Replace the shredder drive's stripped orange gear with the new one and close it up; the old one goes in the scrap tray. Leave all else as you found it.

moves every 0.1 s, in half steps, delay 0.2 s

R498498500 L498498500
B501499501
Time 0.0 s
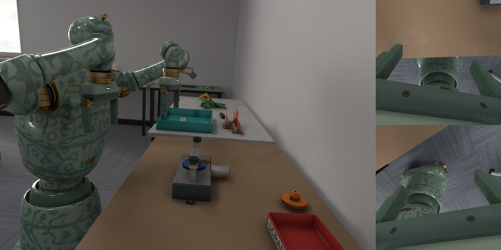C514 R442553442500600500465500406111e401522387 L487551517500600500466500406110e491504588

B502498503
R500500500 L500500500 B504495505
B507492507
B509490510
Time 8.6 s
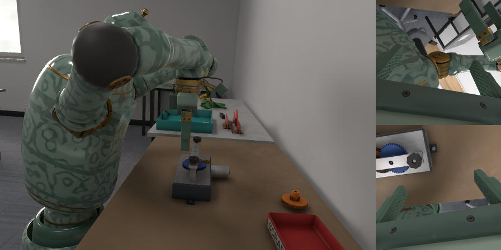C514 R503553417500600500501500400111e472502351 L493536456456559432528437427110e502505564

L535544553537528455500e489464473
L539532550536522460500e490468475
L538522546533518466500e490472477
L538514542530516471500e491476481
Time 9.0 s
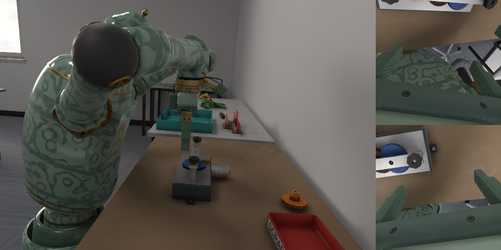C514 R503553417500600500501500400111e472502351 L499549467471588463487458410110e500498559

L535506537526514475500e493480481
L530502534523510478500e491482485
L525500526519508483500e492484489
L518498521516506487500e494488491
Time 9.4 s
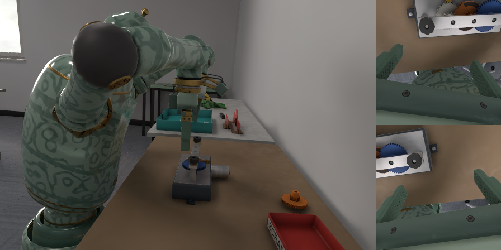C514 R503553417500600500501500400111e472502351 L507553477489598487468484407110e498493555

L513498514511504490500e497492492
L508498509507502493500e497494494
hold
hold
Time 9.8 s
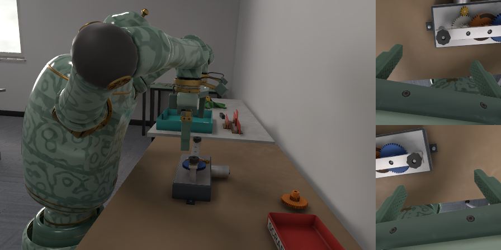C514 R503553417500600500501500400111e472502351 L512553482499600498463498407110e497491553

hold
hold
R500500502500534500460e513520496 L505516491500510500460
R501502506500570502460e524530498 L511532482500518500460
R503504506500590502460 L513536482500514500460
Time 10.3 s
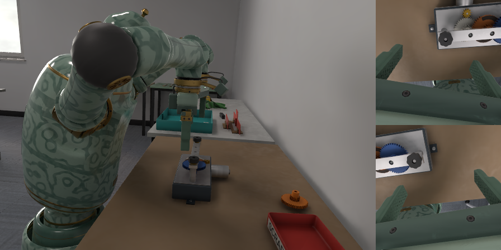C514 R503553417500600500501500400111e472502351 L512553482500600500462500407110e497490552

R505502507500598500470 L508530487500508500474
R504502510500602500500 L501516494
R503504508500602500500
R503504508498602500500
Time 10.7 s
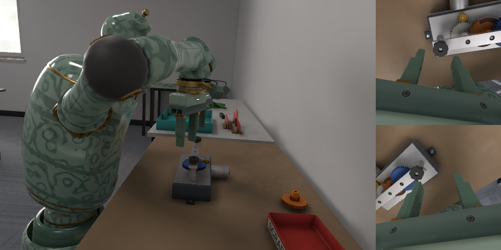C514 R504554418500600500450500413051e476507351 L515559479500600500454500411044e501494549

R503502508498602500500
R503502508500602500500e507498507
R503502508500602500500e505496505
R501502508500602500500
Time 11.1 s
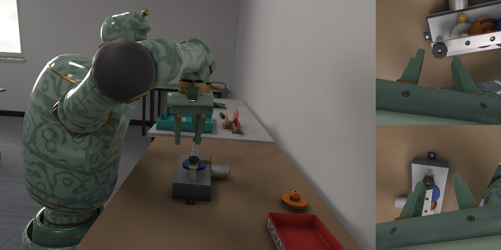C514 R505555420499600500402499482045e479508353 L515561478500600500453500412044e501494548

R503504508500602500500
R503504508498602500500
R503502508498602500500
R503502508500602498500
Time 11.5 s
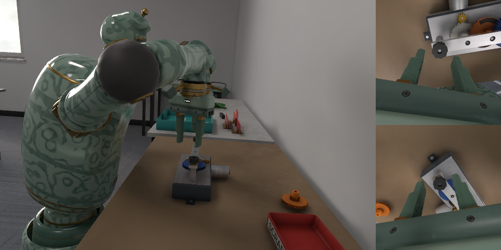C514 R506555421499600501417499556045e480508354 L515561478500600500453500412044e501494548

R503502508500602498500e507500507
R503502508500602500500e507500505
R503502508500602500500e507502503
R503502506498600500500
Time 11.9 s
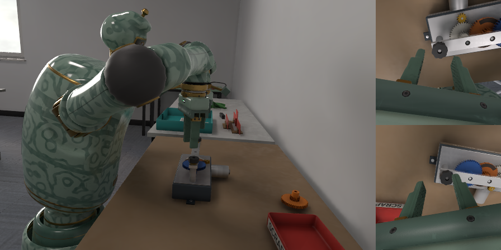C514 R507556423500600500479500598045e483509355 L515561478500600500453500412044e501494548

R503502506498602500500
R503502506500602500500
R501502504500602500500
R501502504500602500500
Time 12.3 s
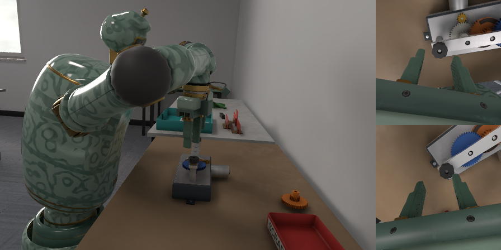C514 R508557424500600500553500585045e485510356 L515561478500600500453500412044e501494548

R501502506500602500500e505502503
R501502504500602500500
R503502504498596500500
R504510510500572500500
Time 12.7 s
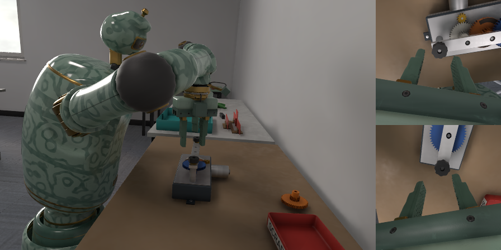C514 R509558425500600501597500524045e486511357 L515561478500600500453500412044e501494548

R506518513500546500500
R506512509500522500500
R501504504
hold
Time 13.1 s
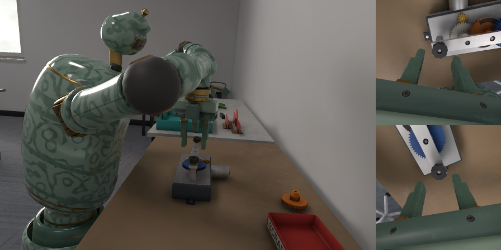C514 R510560427500600500595500469045e489513358 L515561478500600500453500412044e501494548

hold
R500516500 L498516498
R498530500 L495532497
R498534498 L495536497
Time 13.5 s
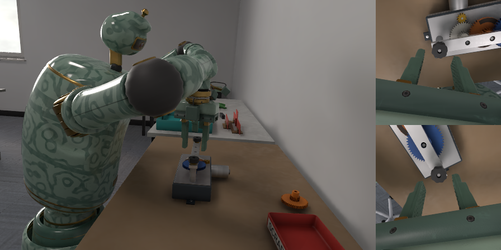C514 R510560428500600500594500466045e489513358 L515561478500600500453500412044e501494548

R498528500500500500500 L496530499
R498524500 L496526501
R498522500 L498522500
L500514500
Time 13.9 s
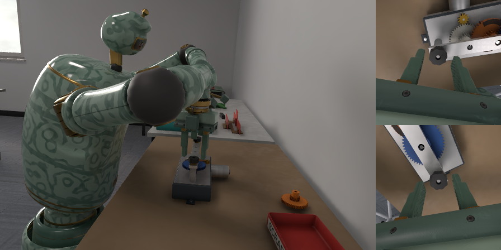C514 R510567427500600500594500466045e490517358 L514568478500600500453500412044e503497548

R498502500
hold
R500498500500500500460 L498498500498500500460
R500500500500500500460 L498498500498500500460
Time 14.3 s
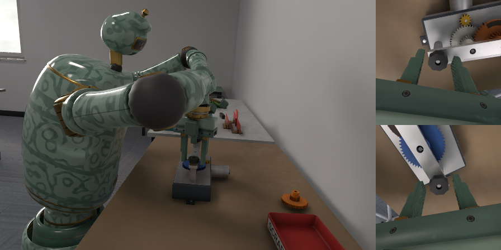C514 R510570427500600500594500467045e491519358 L514571478500600500453500412044e504499547

R498500500500500500470 L498498500500500500460
L498498500500500500490
L498498500500500500490
L498498500500500500490
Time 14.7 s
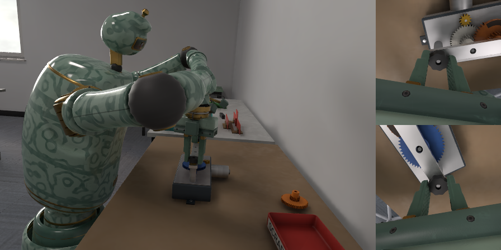C514 R510570427500600500594500466029e491519358 L514571478500600500453500412029e504499548

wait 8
R496498501500454500500 L498494500500454500500
R496496501500408500500e496486501 L498492500500408500500
R496494501500392500500 L498490500500392500500
R496492501500390500500 L498490500500390500500e495490495
R496492501500388500500 L498488500500390500500
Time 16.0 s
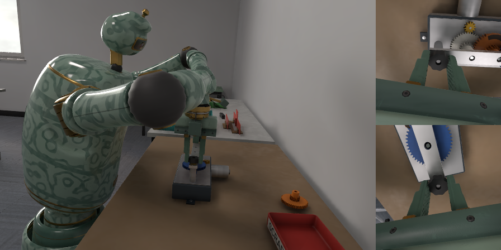C514 R510570427500600500600500499029e490517358 L514571478500600500485500401029e504499548

R496492501502388500500 L498488500502390500500
R496492501502390500500 L498488500502390500500
R496492501502390500500e492484501 L498490500502388500500
R496492501502388500500 L498490500502390500500
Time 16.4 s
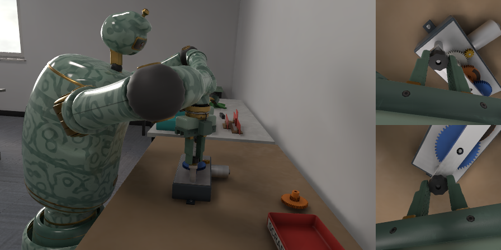C514 R510570427500600500568500573029e490515358 L514571478500600500562500422029e504498548

R496492501502388500500 L498490500502390500500
R496492501502390500500 L498490500502390500500e494488499
R496492501502390502500 L498490500502390500500e494488499
R496492499502388502500 L496490501502388500500e493488497
